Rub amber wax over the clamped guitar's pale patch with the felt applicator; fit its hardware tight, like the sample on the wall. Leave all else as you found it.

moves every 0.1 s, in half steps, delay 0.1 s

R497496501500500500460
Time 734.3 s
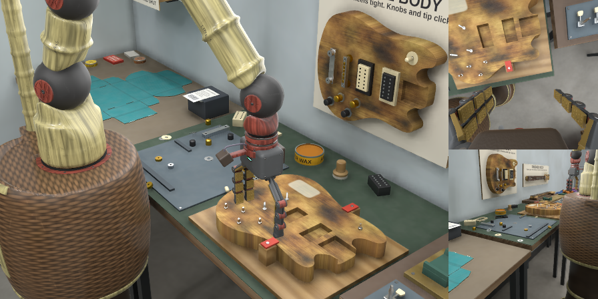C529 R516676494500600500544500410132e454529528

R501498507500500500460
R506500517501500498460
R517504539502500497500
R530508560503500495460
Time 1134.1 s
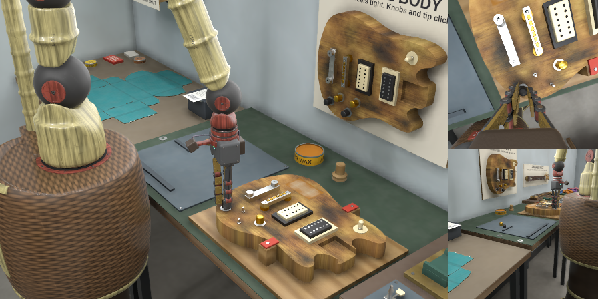C529 R498699548500600500531500405018e452536552

hold
hold
R498496499501500498511
hold
R497498501500500500500
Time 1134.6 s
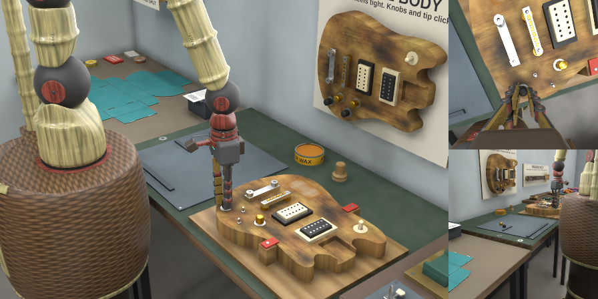C529 R498699548500600500531500405018e452536552

hold
hold
hold
R498496499
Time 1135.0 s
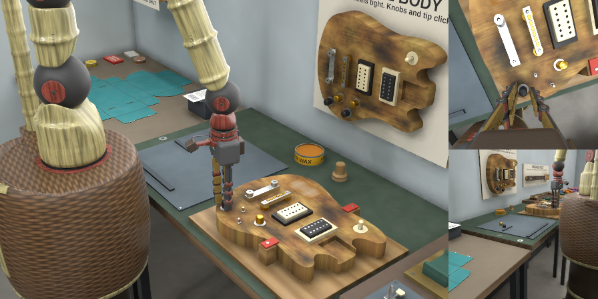C529 R498700548500600500531500405029e452536552

hold
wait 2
R497486501
R497474501
R497472501
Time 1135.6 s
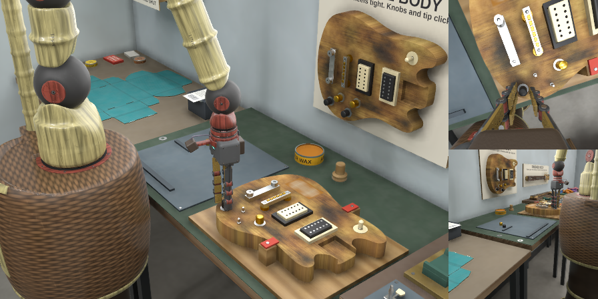C529 R498699548500600500531500405029e452536552

R500476500
R500486500
hold
hold
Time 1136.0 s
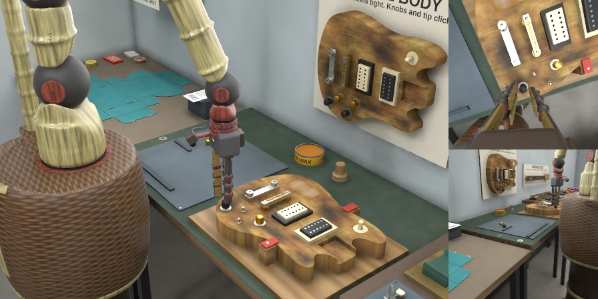C529 R498694548500600500531500405029e448533552

R497496501500500500471
R497496501
hold
hold
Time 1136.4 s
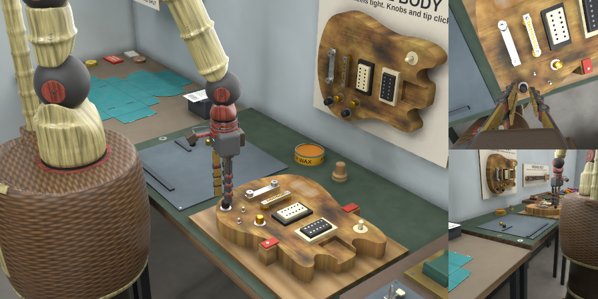C529 R498694548500600500531500405029e448533552

hold
hold
hold
hold
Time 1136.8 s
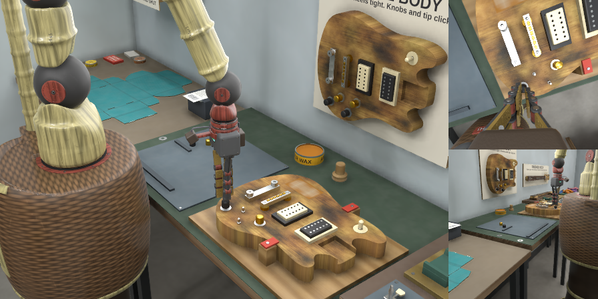C529 R498694548500600500531500405003e448533552

hold
hold
R498500499
R498504499
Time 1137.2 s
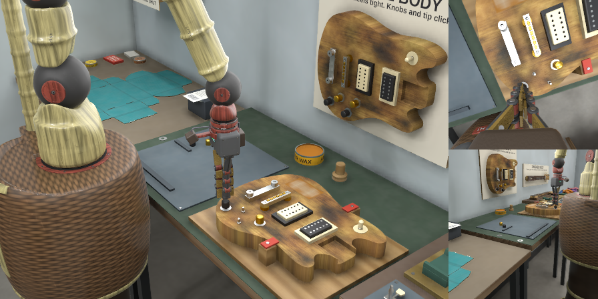C529 R498694548500600500531500405000e448533552

R498510499
R497512501
R496512500
R497510501
